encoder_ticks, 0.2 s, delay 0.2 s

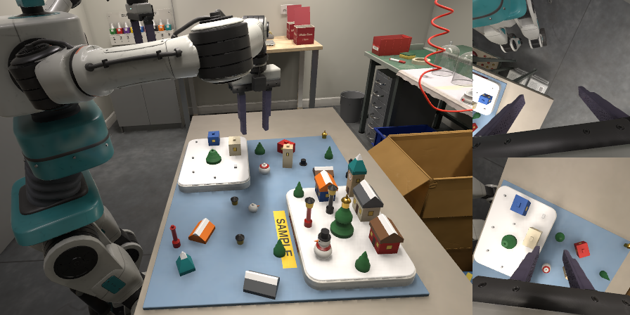R joints 100 46 -100 95 -82 84 -26, 493 -225 111, 1 5 -100, 96 -28 -1, 55. L joints 131 54 -105 114 -61 97 -121, 373 235 264, 0 0 -100, 0 100 0, 128. Torso joints 373. Base. Camera 42 -856 473, 45 74 -51, 83 -55 -6
3185,2569,912,3128,1120,3007,1755,55,3534,2658,855,3342,1352,3157,670,128,373,0,0,2048

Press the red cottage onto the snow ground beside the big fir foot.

3171,2497,892,2964,1111,2995,2007,55,3530,2660,852,3347,1348,3152,671,128,377,0,0,2048
